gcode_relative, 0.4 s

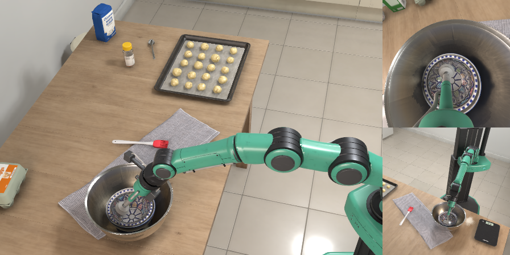R 667 -463 58, 45 -34 -83, -81 -54 -21, 40. Camera 882 475 1306, -32 -64 -70, -88 48 -4

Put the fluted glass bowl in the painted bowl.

G91 G1 X-26.5 Y20.1 Z82.3 A0.9 B1.4 C0.0 S40.0
